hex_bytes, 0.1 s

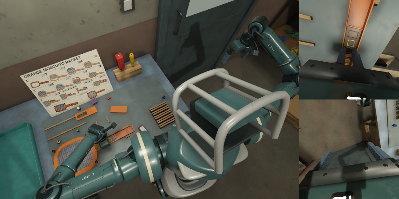R 477 664 596, 0 100 0, -95 0 -32, 110. L -223 958 212, 1 100 0, 48 0 -88, 20. Base. Camera 989, 3 89 46, 100 -3 0

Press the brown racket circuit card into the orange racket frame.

800800800800800800000800800800800800800BAF800800800
